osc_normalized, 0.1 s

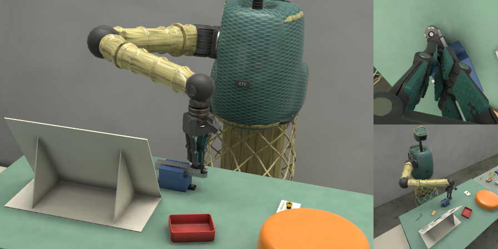R 763 -4 106, -1 -1 -100, 74 -67 0, 9. Camera 2304 463 902, -87 -28 -39, -33 94 4

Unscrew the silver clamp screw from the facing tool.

[0.019, -0.007, 0.000, 0.012, 0.004, 0.299, 1.00]
